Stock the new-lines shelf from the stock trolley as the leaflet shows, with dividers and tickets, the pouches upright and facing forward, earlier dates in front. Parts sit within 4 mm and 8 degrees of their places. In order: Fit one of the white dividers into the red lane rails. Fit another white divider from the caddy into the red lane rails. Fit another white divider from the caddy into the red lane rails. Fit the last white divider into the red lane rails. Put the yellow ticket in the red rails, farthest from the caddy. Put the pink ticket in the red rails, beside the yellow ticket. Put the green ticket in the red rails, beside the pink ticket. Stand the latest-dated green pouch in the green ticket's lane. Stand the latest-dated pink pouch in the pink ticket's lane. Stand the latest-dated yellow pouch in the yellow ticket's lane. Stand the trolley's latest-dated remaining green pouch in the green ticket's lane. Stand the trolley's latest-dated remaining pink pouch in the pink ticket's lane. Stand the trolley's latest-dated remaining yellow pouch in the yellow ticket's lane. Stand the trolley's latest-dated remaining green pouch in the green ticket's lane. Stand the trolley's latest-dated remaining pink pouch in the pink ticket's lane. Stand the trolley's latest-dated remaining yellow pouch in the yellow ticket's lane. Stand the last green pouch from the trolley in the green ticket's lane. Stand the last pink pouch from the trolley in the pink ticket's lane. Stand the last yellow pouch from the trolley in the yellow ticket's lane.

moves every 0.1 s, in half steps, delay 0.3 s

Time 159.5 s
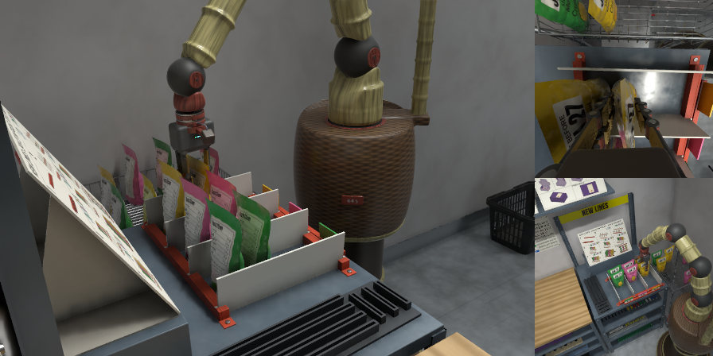C523 R454626519500600500581500559042e511483568

hold
hold
hold
R501476501
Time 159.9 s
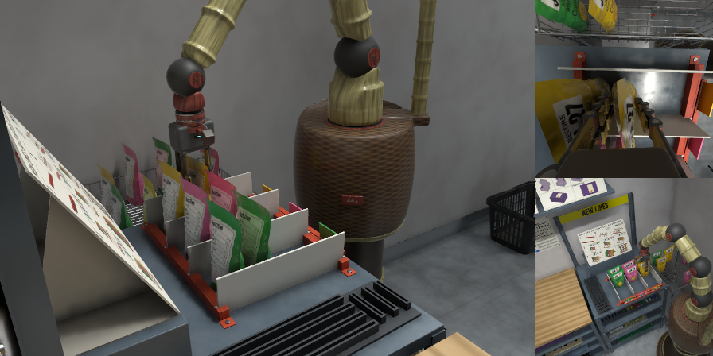C523 R454626519500600500581500559042e511483568

R503450503500500500504
R503414503
R503392503
R496376504
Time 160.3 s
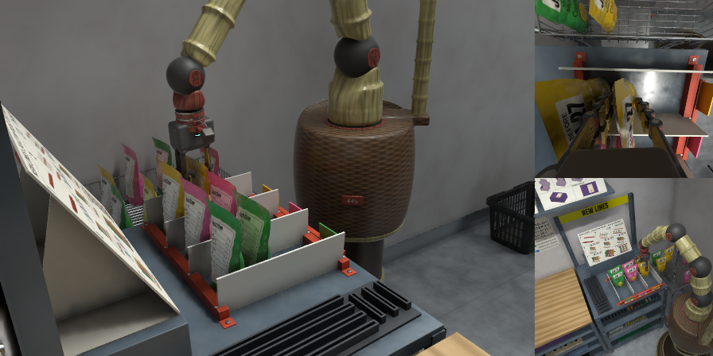C523 R454622519500600500581500559042e513481570

R481380512
R444414528
R405456545501502499500
R382490556501504499500
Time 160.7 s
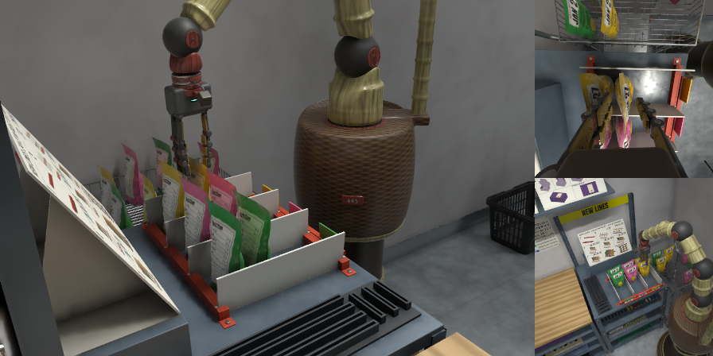C523 R453599519500600500581500559046e520472577

R378506557
R388530556
R401554552500502503496
R408574548500504503500
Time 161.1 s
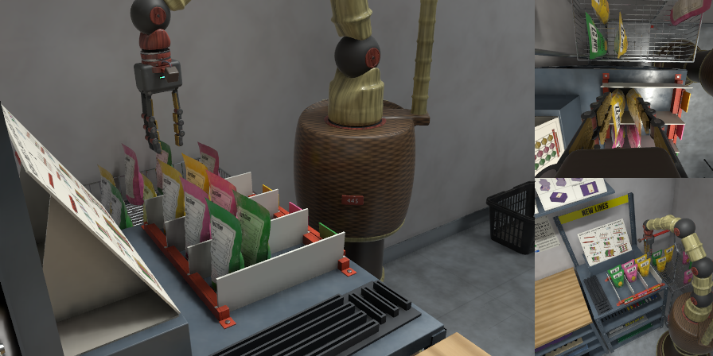C523 R431595529501600500582499557046e509476579

R409582544
R415582541500502503500
R425576537500502503510
R442556529500502503503
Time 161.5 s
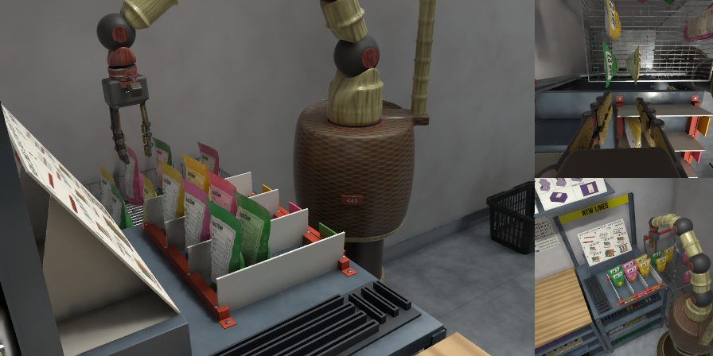C523 R409611539501600500583499556044e493487579

R463538521
R483516511
R497504506
hold
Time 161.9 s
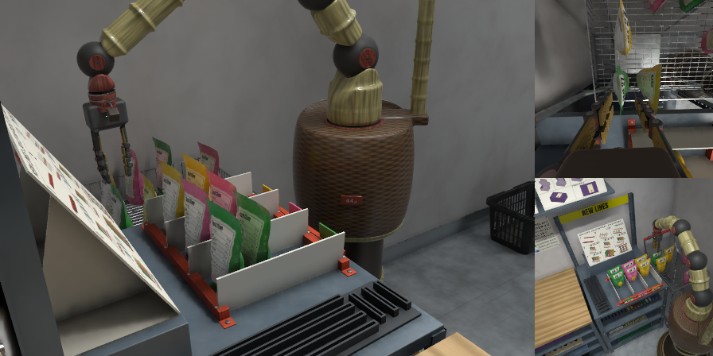C523 R398622545501600500584499555044e482498579

hold
hold
hold
hold
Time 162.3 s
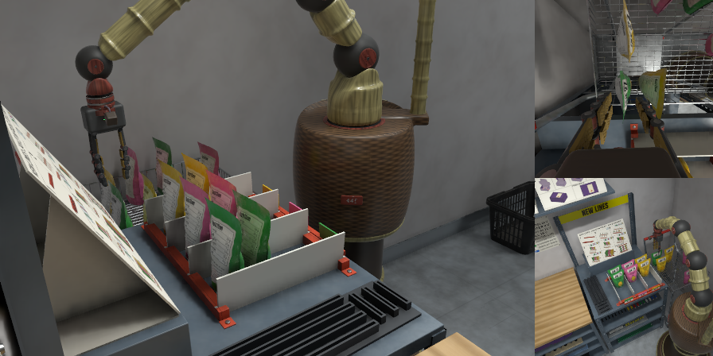C523 R398622545500600500584500555046e482499579

hold
hold
hold
R504496502
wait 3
R501516501
R501538501500502500500
R501560501
